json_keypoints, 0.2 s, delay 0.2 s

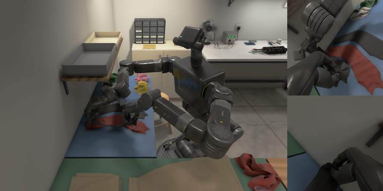R 679 -24 919, 48 -1 -88, 88 -1 48, 1, tips 16 42 122, 20 58 125, 4 57 125, -12 53 122, -28 55 109. L 485 74 919, 5 -8 -100, -58 81 -10, 0, tips 15 -42 122, 20 -58 125, 4 -57 124, -12 -54 122, -28 -55 110. Base. Camera 702 760 1538, -32 -77 -55, -92 39 0
{"right": {"points": [621.8, -23.2, 1024.1, 670.3, -23.8, 913.8, 688.5, -24.1, 923.8], "thumb": [15.5, 41.6, 122.2], "index": [20.3, 57.6, 125.3], "middle": [4.2, 57.3, 124.8], "ring": [-12.3, 53.3, 122.0], "little": [-28.0, 55.0, 108.9]}, "left": {"points": [479.0, 83.2, 1038.4, 479.5, 81.8, 918.0, 491.2, 65.5, 919.9], "thumb": [15.5, -42.2, 122.2], "index": [20.5, -57.9, 124.7], "middle": [4.3, -56.9, 124.3], "ring": [-12.1, -53.7, 122.0], "little": [-27.9, -55.2, 109.5]}, "base": [0.0, 0.0, 0.000]}

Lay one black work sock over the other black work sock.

{"right": {"points": [595.9, -80.9, 1027.9, 646.6, -82.0, 918.6, 663.9, -82.2, 928.5], "thumb": [15.9, 49.5, 119.2], "index": [20.1, 50.7, 123.0], "middle": [4.3, 54.5, 123.6], "ring": [-12.4, 53.2, 122.0], "little": [-27.9, 55.0, 108.9]}, "left": {"points": [453.9, 25.3, 1043.5, 455.4, 23.3, 923.1, 467.0, 7.2, 925.2], "thumb": [16.0, -49.0, 119.8], "index": [20.2, -51.6, 122.6], "middle": [4.4, -54.9, 123.4], "ring": [-12.1, -53.6, 122.0], "little": [-27.8, -55.1, 109.5]}, "base": [0.1, 0.0, 0.000]}
